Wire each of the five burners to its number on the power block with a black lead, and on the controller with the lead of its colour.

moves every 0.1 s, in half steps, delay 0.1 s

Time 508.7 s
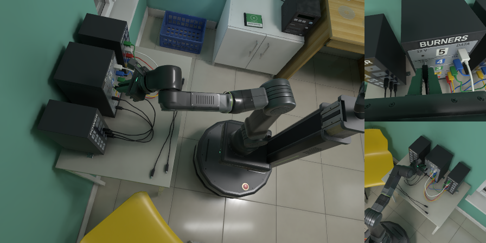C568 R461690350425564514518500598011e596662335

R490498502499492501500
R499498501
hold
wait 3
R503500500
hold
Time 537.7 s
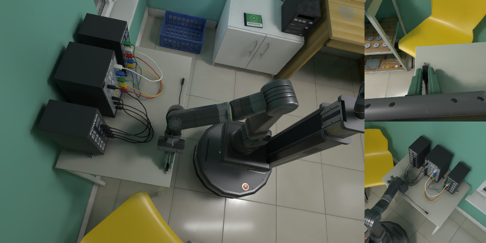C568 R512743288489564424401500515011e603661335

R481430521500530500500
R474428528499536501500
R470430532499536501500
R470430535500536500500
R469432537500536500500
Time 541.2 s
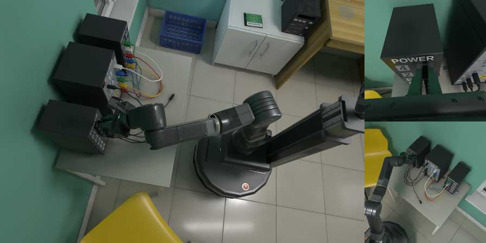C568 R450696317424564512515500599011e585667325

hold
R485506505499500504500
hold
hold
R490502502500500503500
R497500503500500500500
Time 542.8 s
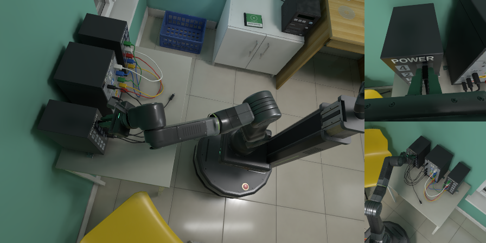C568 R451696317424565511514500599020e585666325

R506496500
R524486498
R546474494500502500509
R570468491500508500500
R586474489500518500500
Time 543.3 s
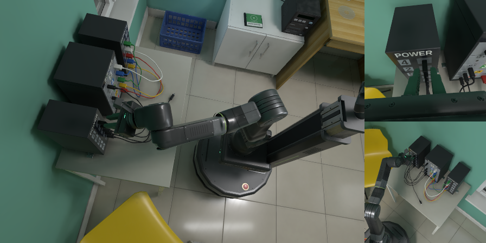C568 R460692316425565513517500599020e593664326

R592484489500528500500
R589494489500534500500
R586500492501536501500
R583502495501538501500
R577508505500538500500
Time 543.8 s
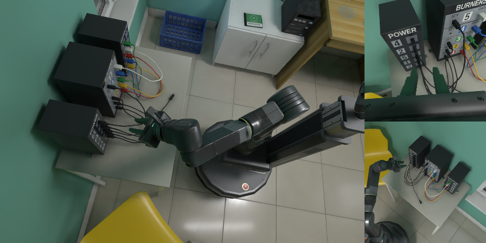C568 R483690314432564536546500589029e607660328

R567516516500538500500
R558526529500538500500
R548534539500538500500
R539540552500538500500
R532546562500538500500
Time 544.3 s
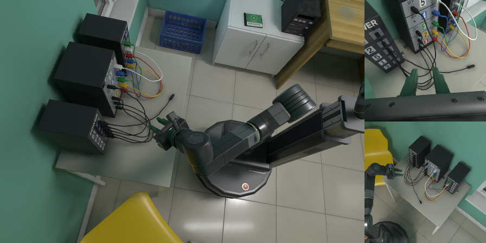C568 R498697322448563557574500567029e610660329

R527550568499538499500
R524552568500538500500
R524552568501538499500
R525550567501538499500
R527550568500538500500
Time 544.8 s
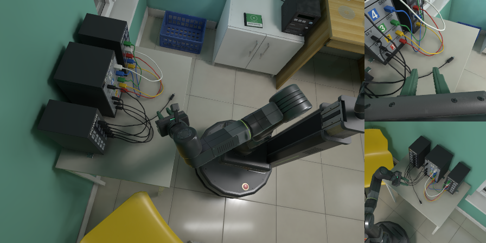C568 R505712340471563572593500537029e606660329

R528552567500538500500
R527552565500538500500
R525550564500538500500
R525552564500536500500
R524552563500536500500
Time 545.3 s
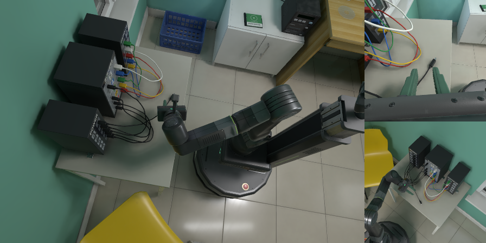C568 R512726358498563578600500502029e598662329

R518552557501536499500
R511550551501534499500
R501542534501526501500
R497528519501516501500
R498514509500508500500
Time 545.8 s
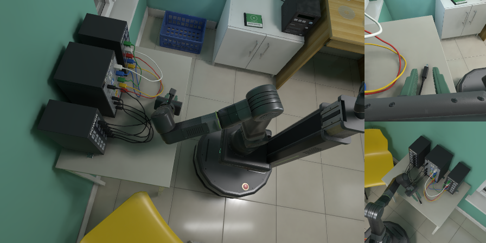C568 R514738370519562576597500475029e586666330

hold
hold
hold
R503508511
R505520521
R506526520
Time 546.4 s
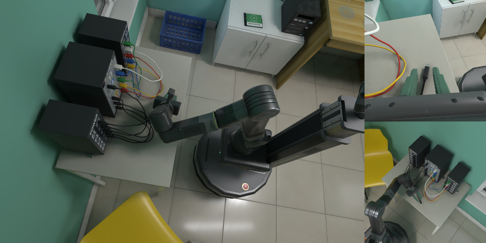C568 R514740372520562575597500474029e585666331

R505526510
R503520503
R501510501
R501504501
hold
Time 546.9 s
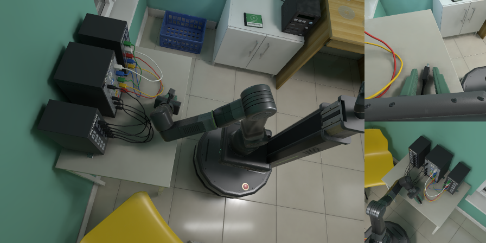C568 R514746374520562576597500474029e583667331

hold
R503498500500500500471
hold
hold
hold
hold
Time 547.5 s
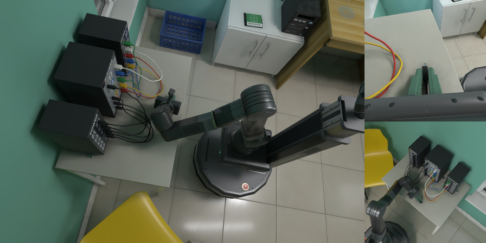C568 R515746374520562576597500474011e583667331

hold
hold
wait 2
R498478493500494500500
R497456486500486500500
R492442479500476500500
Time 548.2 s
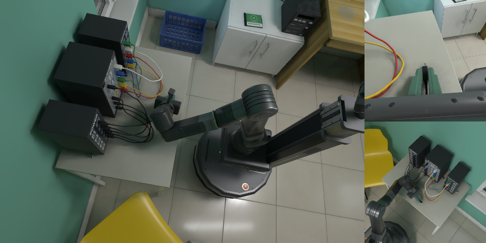C568 R514741372517562576598500479011e586665331

R486438476500470500500
R483438477500466500500
R479440478500464500500
R478442480500464500500
R476444478500464503500
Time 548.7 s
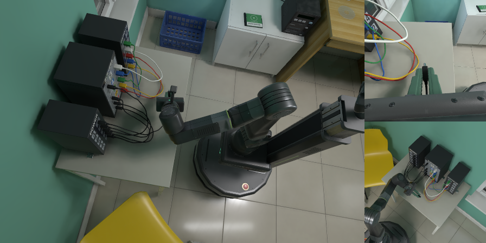C568 R509725366492562578599499511011e599661332

R478444477500462503500
R479444478500462500500
R479444478500464500500
R478446477500464500500
R472452480500464500500
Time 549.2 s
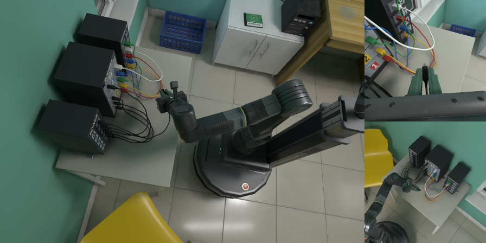C568 R502710360466562570590500544011e611659334

R465458484500464500500
R459466489500464500500
R452474493499464501500
R445484501499464501500
R438490505501464501500
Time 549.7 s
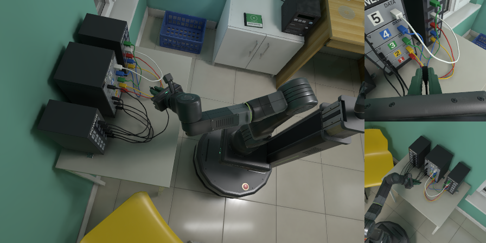C568 R490702357444563554570500572011e613659335

R435496505501462501500
R435498505500462500500
R441500505500464500500
R446500505500464500500
R452498502499464501500
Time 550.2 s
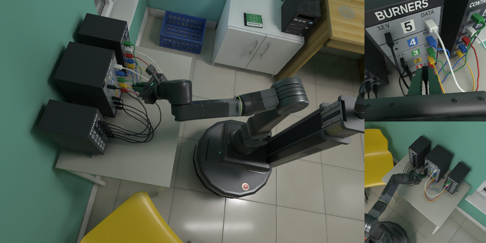C568 R473702358429563532541500591011e606660336

R457498499499464501500
R463498490501470501500
R468498481501476501500
R479498470500486500500
R487500464
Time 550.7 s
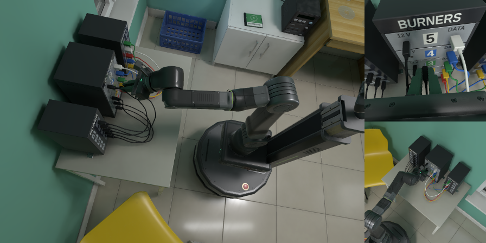C568 R463701355423562514517500598011e600661336

R486498468500498500500
R482498481
R490500491
hold
R501498499
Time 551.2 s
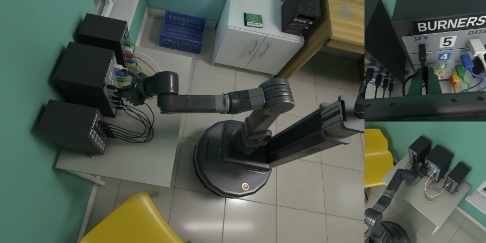C568 R460702350423562513517500599011e597662335

hold
hold
hold
hold
hold
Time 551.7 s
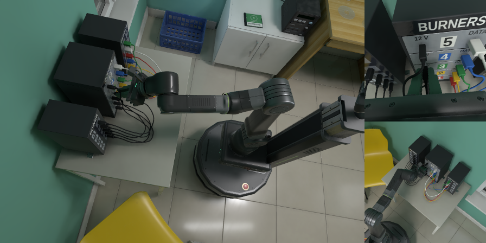C568 R460702350423562513517500599011e597662335

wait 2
R490498502
R480498504
R479502505
R480502504502500504500
R480504504
R478504504499500504500
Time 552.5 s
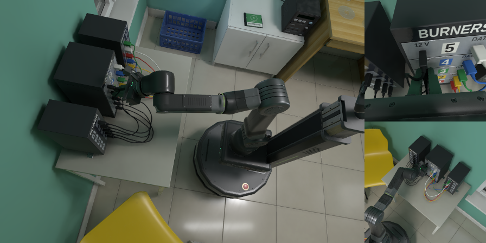C568 R456702351422561513517499599011e593663335

R480504504
hold
hold
hold
R490502502501502501500
R496500502500502500500
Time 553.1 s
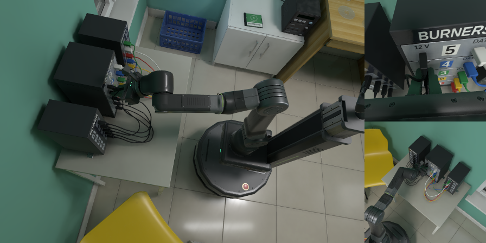C568 R455702351422562513517500599011e592663335

R503498500499500499500
R506496500
R508496500
hold
hold
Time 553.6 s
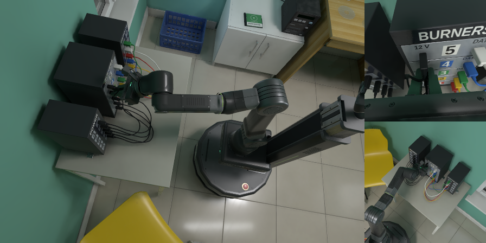C568 R455702351422562513517500599011e593663335

R504496501499500499510
R501496501499500499509
hold
hold
hold
R504500498
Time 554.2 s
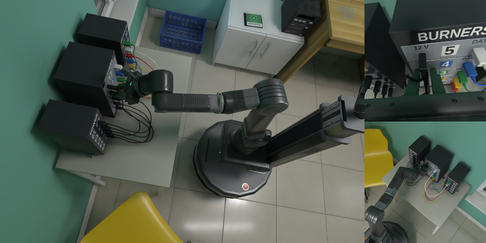C568 R455701351423562513517501599020e592663335

R524494495
R548486492
R570478491
R583478490
R594480486
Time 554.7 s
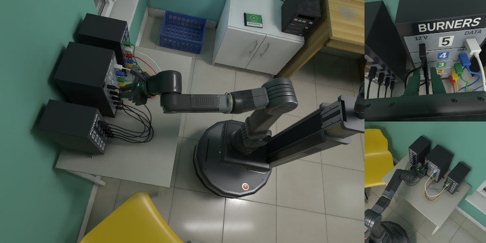C568 R467698349423562513517501599020e606660336

R600482486501500499540
R603482486501500499540
R600478489500500497540
R595472492500498497540
R583468498500496497540
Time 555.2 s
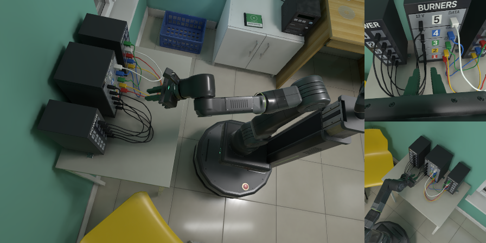C568 R494693346423563513516500599041e633659339

R561472499498498496540
R540480498498498496540
R518490501499498499540
R506496503500500500525
hold
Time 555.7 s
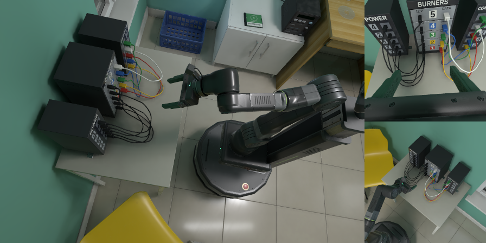C568 R506687345424564511514500599110e642660341

R499500499
hold
hold
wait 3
R499502499
hold
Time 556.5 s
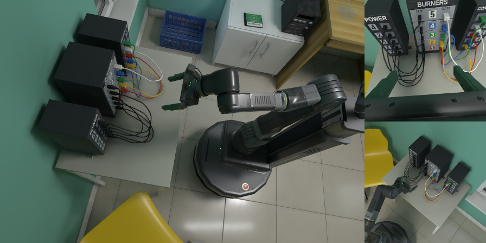C568 R506687345424564511515500599110e641660341

hold
hold
hold
hold
hold
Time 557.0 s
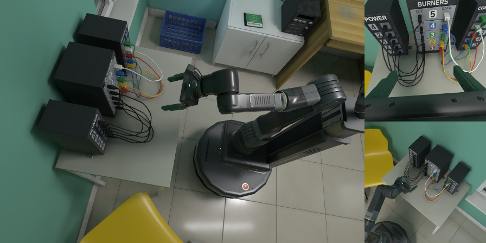C568 R506687345424564511515500599110e641660341

hold
hold
hold
hold
hold
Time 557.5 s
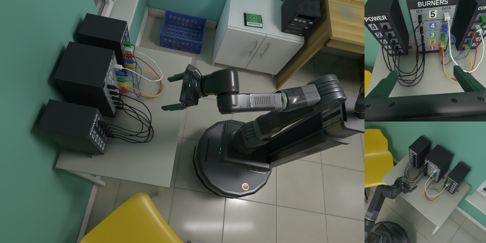C568 R506687345424564511515500599110e641660341

done
